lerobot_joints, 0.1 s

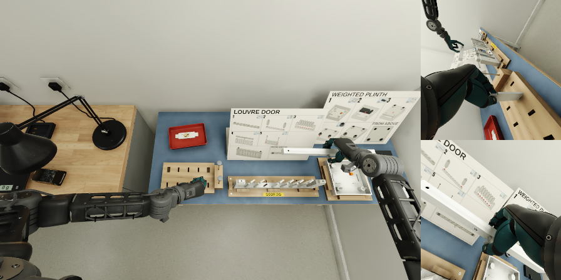R joints 22 50 -31 80 57 -44 -5, 587 -398 1002, 1 0 -100, 96 27 1, 38, tips 15 19 124, 24 73 125, 6 73 125, -10 43 56. L joints 11 51 -74 116 -21 -35 14, 335 112 931, 55 15 -82, -27 96 0, 3, tips 15 -38 125, 21 -55 126, 4 -56 126, -10 -40 67. Torso joints 593. Base. Head 16 67. Camera 216 16 1733, 38 10 -92, 27 -96 0
{"right_j1.pos": 21.7, "right_j2.pos": 49.6, "right_j3.pos": -31.4, "right_j4.pos": 79.9, "right_j5.pos": 56.9, "right_j6.pos": -43.7, "right_j7.pos": -5.5, "right_grip.pos": 40, "right_thumb_x.pos": 15.0, "right_thumb_y.pos": 19.2, "right_thumb_z.pos": 124.3, "right_index_x.pos": 23.6, "right_index_y.pos": 72.7, "right_index_z.pos": 125.4, "right_middle_x.pos": 6.0, "right_middle_y.pos": 72.6, "right_middle_z.pos": 125.4, "right_ring_x.pos": -10.0, "right_ring_y.pos": 43.2, "right_ring_z.pos": 56.2, "left_j1.pos": 10.9, "left_j2.pos": 51.3, "left_j3.pos": -73.9, "left_j4.pos": 116.3, "left_j5.pos": -20.9, "left_j6.pos": -35.0, "left_j7.pos": 13.6, "left_grip.pos": 3, "left_thumb_x.pos": 14.9, "left_thumb_y.pos": -37.6, "left_thumb_z.pos": 124.8, "left_index_x.pos": 21.2, "left_index_y.pos": -55.4, "left_index_z.pos": 126.0, "left_middle_x.pos": 4.0, "left_middle_y.pos": -56.2, "left_middle_z.pos": 125.7, "left_ring_x.pos": -9.8, "left_ring_y.pos": -40.2, "left_ring_z.pos": 66.5, "t1.pos": 592.9, "forward.pos": 0.0, "left.pos": 0.0, "turn_left.pos": 0.0, "pan.pos": 15.6, "tilt.pos": 67.0}

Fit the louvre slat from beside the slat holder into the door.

{"right_j1.pos": 21.7, "right_j2.pos": 49.6, "right_j3.pos": -31.4, "right_j4.pos": 80.0, "right_j5.pos": 56.9, "right_j6.pos": -43.7, "right_j7.pos": -5.4, "right_grip.pos": 25, "right_thumb_x.pos": 16.0, "right_thumb_y.pos": 32.2, "right_thumb_z.pos": 122.4, "right_index_x.pos": 23.1, "right_index_y.pos": 66.6, "right_index_z.pos": 124.4, "right_middle_x.pos": 5.8, "right_middle_y.pos": 66.6, "right_middle_z.pos": 123.5, "right_ring_x.pos": -10.0, "right_ring_y.pos": 42.6, "right_ring_z.pos": 56.4, "left_j1.pos": 11.0, "left_j2.pos": 51.4, "left_j3.pos": -73.9, "left_j4.pos": 116.4, "left_j5.pos": -20.8, "left_j6.pos": -35.1, "left_j7.pos": 13.6, "left_grip.pos": 0, "left_thumb_x.pos": 15.0, "left_thumb_y.pos": -42.5, "left_thumb_z.pos": 122.1, "left_index_x.pos": 20.7, "left_index_y.pos": -53.9, "left_index_z.pos": 124.5, "left_middle_x.pos": 4.0, "left_middle_y.pos": -54.0, "left_middle_z.pos": 125.0, "left_ring_x.pos": -9.8, "left_ring_y.pos": -40.2, "left_ring_z.pos": 66.6, "t1.pos": 593.0, "forward.pos": 0.0, "left.pos": 0.1, "turn_left.pos": 0.0, "pan.pos": 15.6, "tilt.pos": 67.0}
